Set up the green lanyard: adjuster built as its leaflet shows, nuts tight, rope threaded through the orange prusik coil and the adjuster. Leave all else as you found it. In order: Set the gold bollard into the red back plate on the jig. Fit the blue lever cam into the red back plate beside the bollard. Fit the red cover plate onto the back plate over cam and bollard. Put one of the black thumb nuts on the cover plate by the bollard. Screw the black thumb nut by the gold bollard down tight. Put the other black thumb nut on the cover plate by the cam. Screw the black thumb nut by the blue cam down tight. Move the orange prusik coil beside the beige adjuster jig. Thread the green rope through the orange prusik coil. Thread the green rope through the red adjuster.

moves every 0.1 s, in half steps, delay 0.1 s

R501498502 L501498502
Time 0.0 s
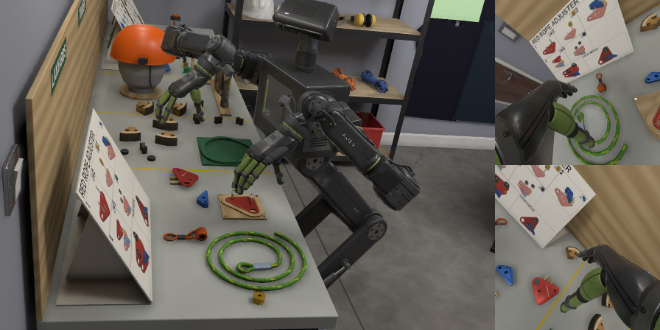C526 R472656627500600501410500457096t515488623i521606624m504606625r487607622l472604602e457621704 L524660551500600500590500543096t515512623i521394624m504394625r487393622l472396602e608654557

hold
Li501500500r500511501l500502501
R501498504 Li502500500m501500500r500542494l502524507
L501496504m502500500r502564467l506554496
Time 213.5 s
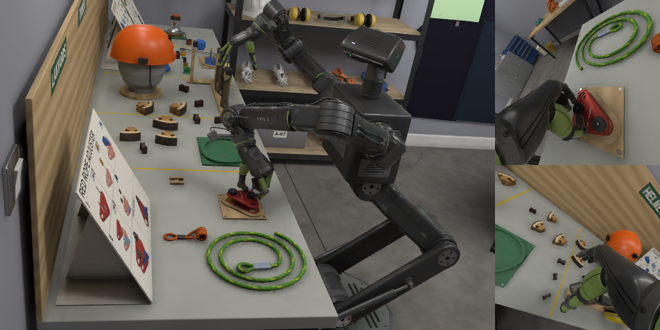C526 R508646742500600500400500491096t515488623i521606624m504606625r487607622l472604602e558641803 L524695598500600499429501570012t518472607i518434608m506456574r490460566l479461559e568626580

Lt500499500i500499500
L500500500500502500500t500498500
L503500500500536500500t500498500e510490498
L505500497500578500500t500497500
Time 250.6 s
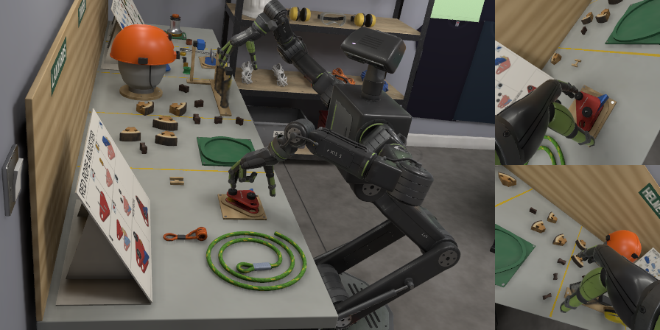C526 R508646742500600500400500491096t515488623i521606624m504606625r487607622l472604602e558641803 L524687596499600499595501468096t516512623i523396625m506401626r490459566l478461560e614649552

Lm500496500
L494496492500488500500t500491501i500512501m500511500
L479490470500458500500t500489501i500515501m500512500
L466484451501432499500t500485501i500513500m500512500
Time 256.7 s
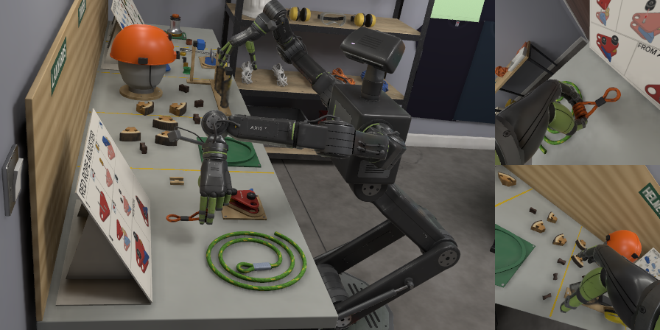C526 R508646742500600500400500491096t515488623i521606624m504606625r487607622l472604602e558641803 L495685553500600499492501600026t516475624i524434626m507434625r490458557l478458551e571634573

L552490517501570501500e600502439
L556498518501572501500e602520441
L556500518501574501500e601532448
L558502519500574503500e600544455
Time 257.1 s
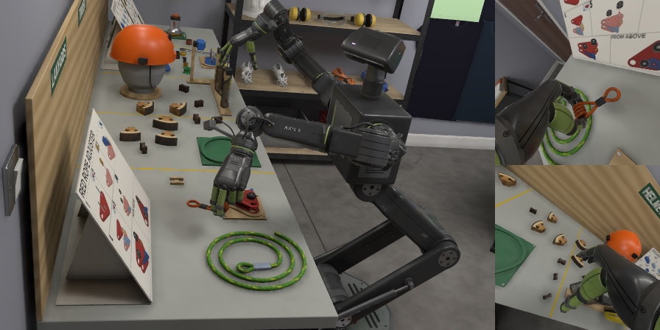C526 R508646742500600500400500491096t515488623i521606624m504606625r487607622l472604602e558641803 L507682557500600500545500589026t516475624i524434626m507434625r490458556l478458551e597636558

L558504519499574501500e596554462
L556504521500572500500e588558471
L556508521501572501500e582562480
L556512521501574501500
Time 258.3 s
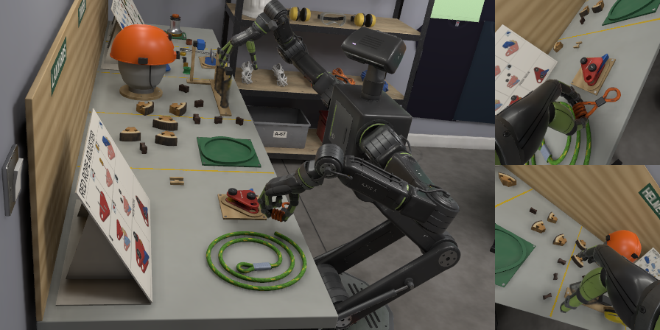C526 R509646742500600500400500491096t515488623i521606624m504606625r487607622l472604602e558641802 L543691570499600500586501450026t516475624i524434626m507434625r490458556l478458551e635666552

hold
hold
hold
L499522499
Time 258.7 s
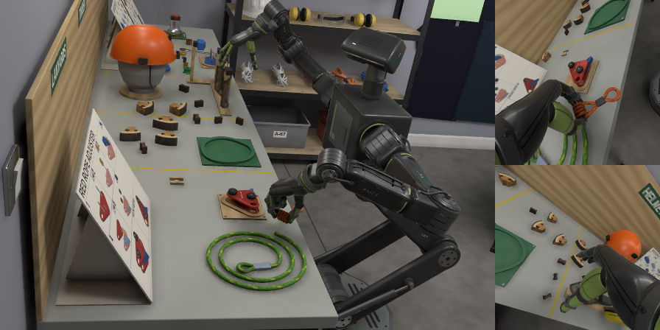C526 R508646742500600500400500491096t515488623i521606624m504606625r487607622l472604602e558641802 L545692570499600501583501444026t516475624i524434626m507434625r490458556l478458551e635666552

L499542499e507516504
L500540500
L499522501
L500512500
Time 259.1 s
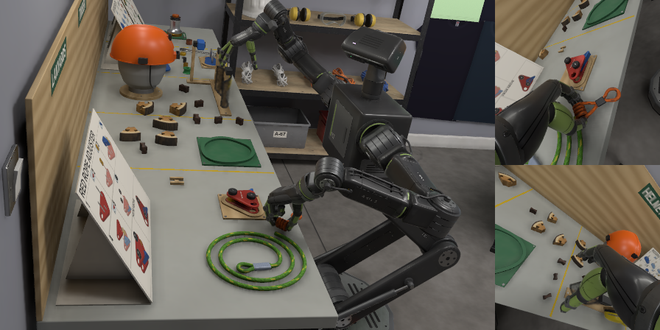C526 R509646742500600500400500491096t515488623i521606624m504606625r487607622l472604602e558641803 L545699570500600501583501444026t516475624i524434626m507434625r490458556l478458551e636668553

hold
hold
L499500501
Lt500492498i500505499m499505498
Lt500497500i500502500m500502500
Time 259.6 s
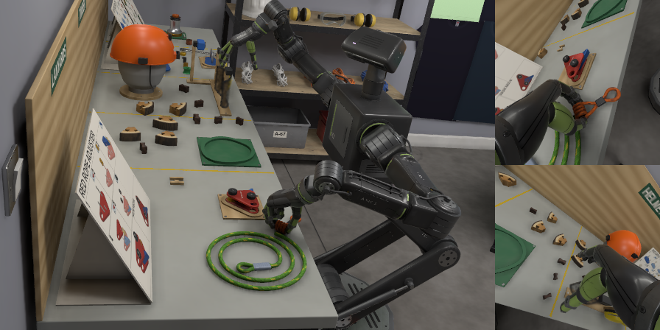C526 R509646742500600500400500491096t515488623i521606624m504606625r487607622l472604602e558641803 L545700570500600501583501444026t516475624i524434626m506434625r490458556l478458551e636668553

Lt500501500i500499500m500499500
Lt500503500i500497500m500497500
Lt500505500i500495500m500495500
Lt500510500i500489500m500489500r500501502l500501501
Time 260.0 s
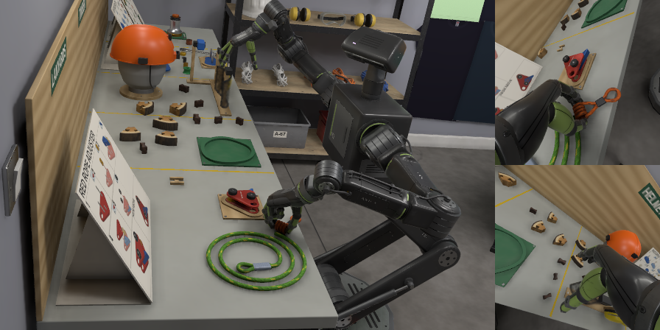C526 R509646742500600500400500491096t515488623i521606624m504606625r487607622l472604602e558641803 L545700570500600500583500444032t516478624i524431626m506431626r490458556l478458551e636668553

Lt500510500i500492500m500491500r500502506l501502505
Lt500504500m500495500r500500505l500501504
Lr500501503l500501503
Lt500498500r500500502l500500502
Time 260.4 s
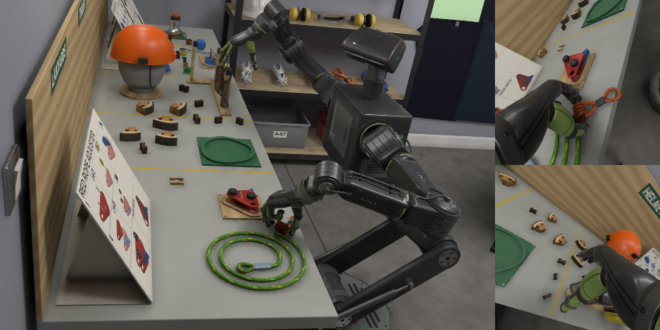C526 R509646742500600500400500491096t515488623i521606624m504606625r487607622l472604602e558641803 L545700570500600501583501444048t516485624i524423626m506423626r490459561l478460555e636668553

L501494501r500500502
L501472501r500500502
L500448500t499494500i500507500m500507500r500501504l501501503
L505444488500494500500t499488500i500513500m500513500r500501503
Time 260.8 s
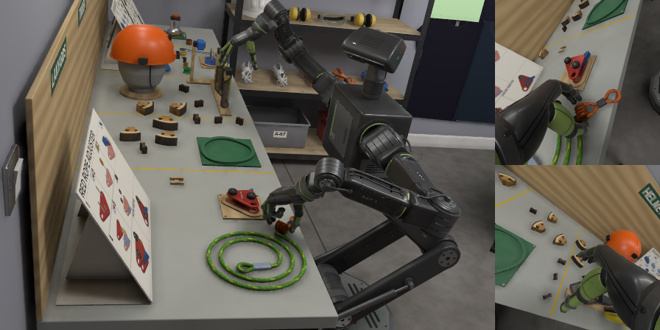C526 R509646742500600500400500491096t515488623i521606624m504606625r487607622l472604602e558641803 L545695570499600501583501444044t515483624i524424626m506424626r490459564l478460558e635667552

L511454475500486500500t500488500
L519476455499476499500t500496500
L525494442499468499500t500496500
L528504436500464497500t500498499i500502499m500502499
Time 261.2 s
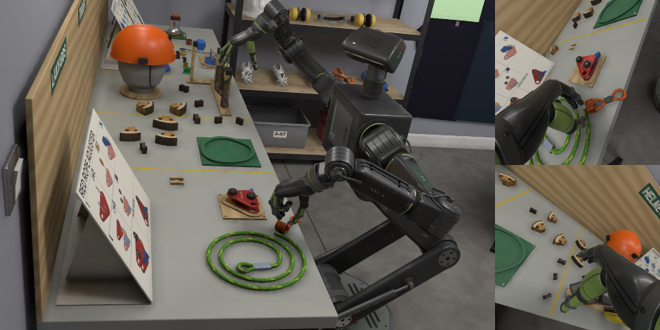C526 R508646742500600500400500491096t515488623i521606624m504606625r487607622l472604602e558641803 L548689561500600500591500459023t515474625i524436626m506436626r490460566l479461560e638670553

L526508435500462497500t501493498i499504498m500504498r500500498l500499498e523534510
L526514435500462500500t500499500i500499500m500500499r499500500l500499500
L526518435500464500500i500498501m500499501r500500501
L526520435499464499500r500500501l500500501
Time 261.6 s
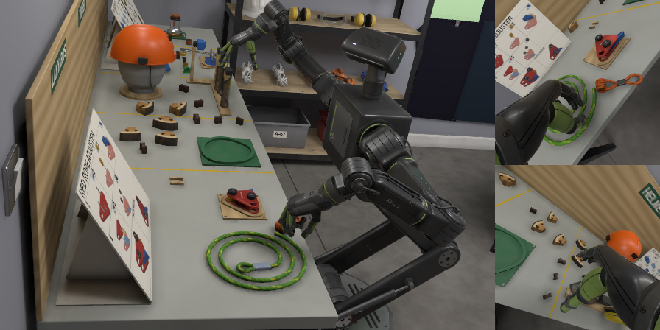C526 R509646742500600500400500491096t515488623i521606624m504606625r487607622l472604602e558641802 L555692547500600501599500485019t515470624i524436625m506437625r490460566l479460559e643677556

L524520441499466499500
L516512464499478499500
L506504487
hold
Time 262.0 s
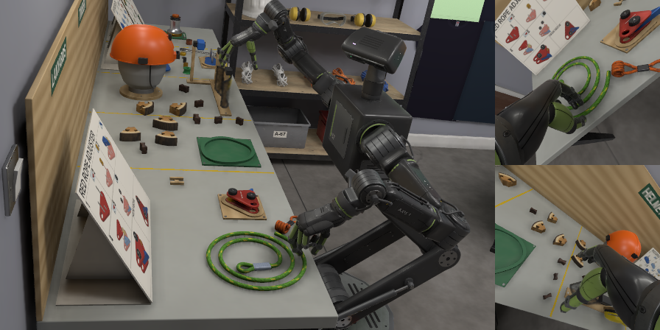C526 R509646742500600500400500491096t515488623i521606624m504606625r487607622l472604602e558641802 L558695538500600500600500502020t515471624i524436626m506436626r490460566l478461559e646679557

hold
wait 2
L497498503
hold
hold
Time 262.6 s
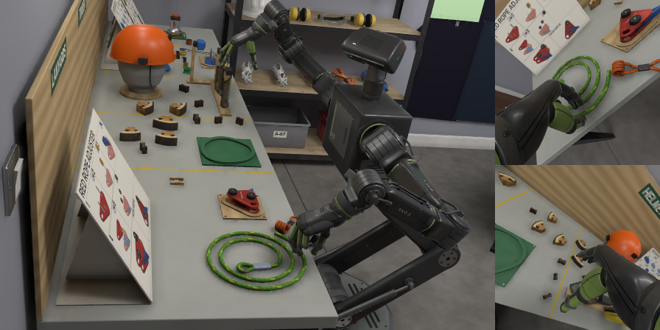C526 R509646742500600500400500491096t515488623i521606624m504606625r487607622l472604602e558641802 L558695539500600500600500502020t515471624i524436626m506436626r490460566l478461559e646679557

L499498501
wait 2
L499500501
L500506500500498500500e500512503
L503510500
L501510501501498501500
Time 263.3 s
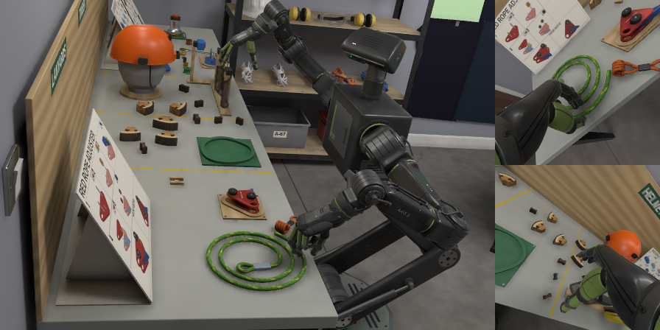C526 R509646742500600500400500491096t515488623i521606624m504606625r487607622l472604602e558641802 L558696538500600500600500503020t515471624i524436626m506436626r490460566l478461559e646680558

L501510501499498501500
L501510501499496501500
L501510501
L500508500
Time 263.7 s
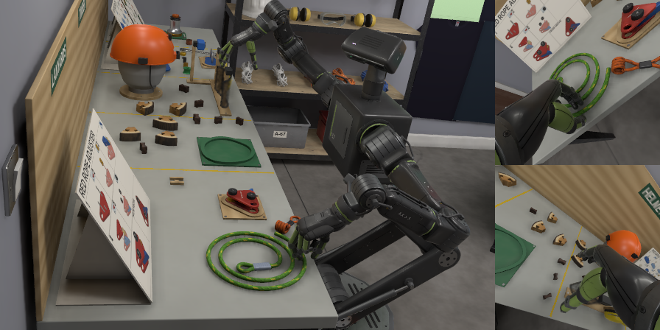C526 R509646742500600500400500491096t515488623i521606624m504606625r487607622l472604602e558641802 L559698538499600500600501505020t515471624i524436626m506436626r490460566l478461559e648682559

L500508500
L500508500
L499508501
L499508501
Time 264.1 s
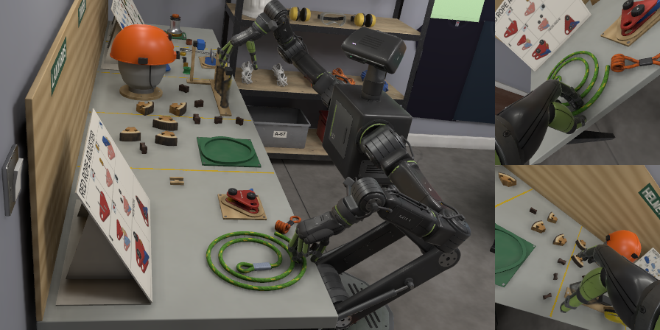C526 R509646742500600500400500491096t515488623i521606624m504606625r487607622l472604602e558641802 L559700538499600500600501505020t515471624i524436626m506436626r490460566l478461559e648682559

L499498501
Lt500499500m500499500
Lm500499499
hold
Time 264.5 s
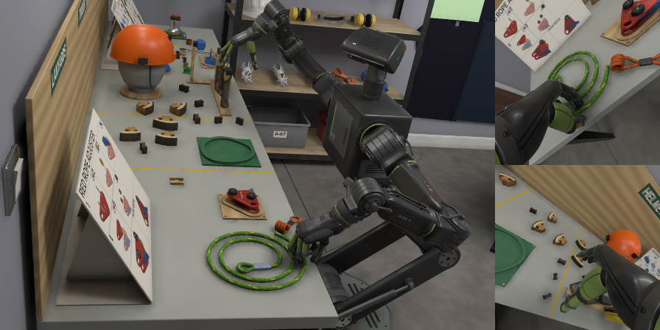C526 R509646742500600500400500491096t515488623i521606624m504606625r487607622l472604602e558641803 L559700538499600500600501505020t515471624i524436626m506436625r490460566l478461559e648682559

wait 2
Lt500496500i500505500m500502501
Lt500495500i500506500m500504501
Lt500495500i500507499
Lt500495500i500507500m500506500
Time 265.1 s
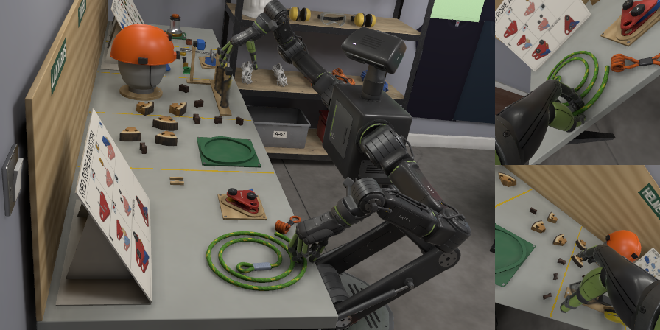C526 R509646742500600500400500491096t515488623i521606624m504606625r487607622l472604602e558641803 L559700538499600500600501505011t515466624i524441626m506439626r490460566l478461559e648682559

Lt500496500i500506500m500506500
Lt500495500i500506500m500506500
Lt500493499i500508499m500507499
Lt500497499i500506499m500508499
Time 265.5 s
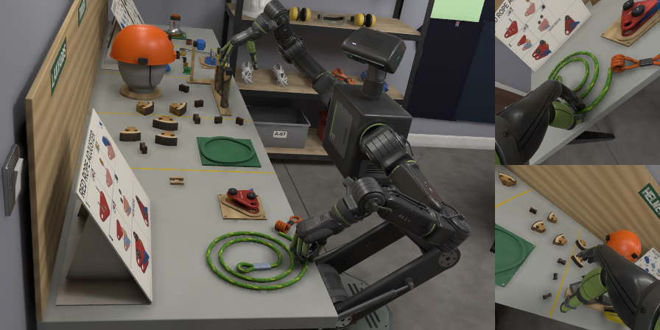C526 R509646742500600500400500491096t515488623i521606624m504606625r487607622l472604602e558641803 L558700538499600500600501505007t516466626i525446627m507443627r490460566l478461559e648682559

Li499502499m500508499
Lm499509498
Lt500490497i498505498m499504497
Lt500485496i498509497m499505496r500500498l500500498
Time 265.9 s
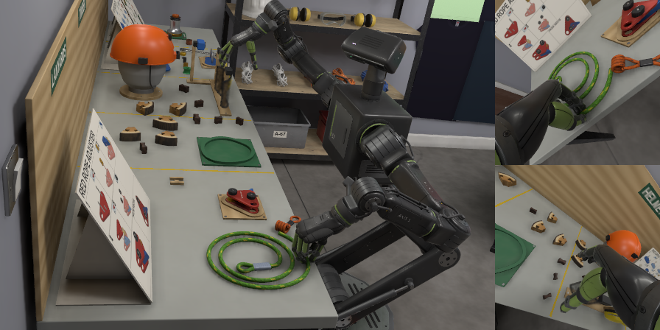C526 R509646742500600500400500491096t515488623i521606624m504606625r487607622l472604602e558641803 L558700538499600500600501504006t515468626i524446626m506448627r490460566l478461559e648682559

Lt501480494i498511496m499507495r500500497
Lr500500497l501500497
L500502500i497509497r500500497
Lr500500497l501499498
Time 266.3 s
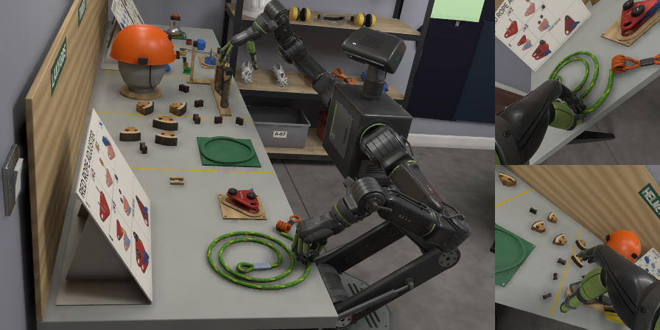C526 R509646742500600500400500491096t515488623i521606624m504606625r487607622l472604602e558641802 L559700538499600500600501505004t516467625i525449626m506447626r490460563l479460557e648682559

Lr500500497l501499498
Lr500500497l500500498
Ll500500498
Lr500499497l500500498
Ll500499498
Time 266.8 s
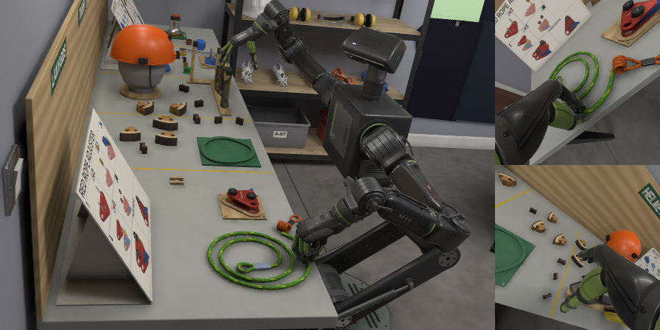C526 R509646742500600500400500491096t515488623i521606624m504606625r487607622l472604602e558641803 L559699538499600500600501505004t515467625i524449626m506447626r490460559l479460553e648682559

Lr500499498l500499498
Lr500499498
L500504500501500499500l500499499
L501502493507500498500r499499499
L502498483513500498500r499498499
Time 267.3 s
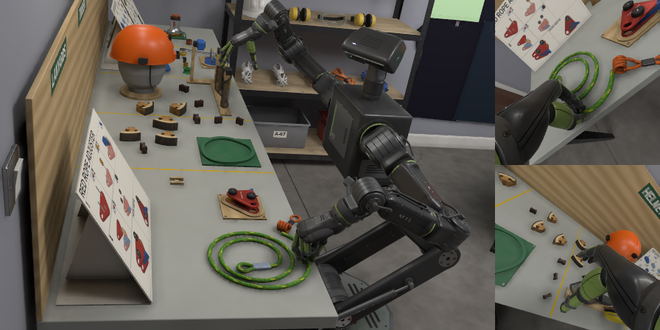C526 R509646742500600500400500491096t515488623i521606624m504606625r487607622l472604602e558641803 L559699538500600502600500505004t515467625i524449626m506447626r490458556l478458551e648681559

L503494476516502501500
L504492477517504502500
L509492481518508500500
L512492487516514501500
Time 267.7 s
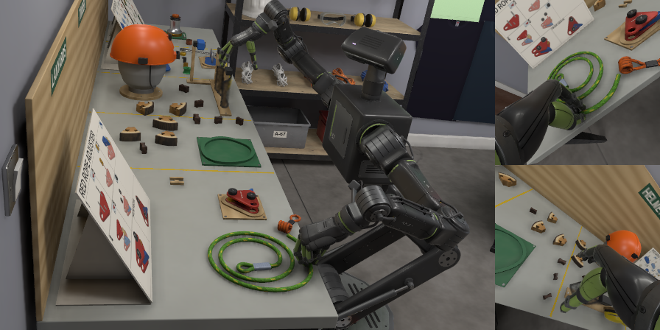C526 R509646742500600500400500491096t515488623i521606624m504606625r487607622l472604602e558641802 L560699534500599515600500502004t515466625i524449626m506447626r490457556l478458551e645679557

L508492491510512501500
hold
hold
hold
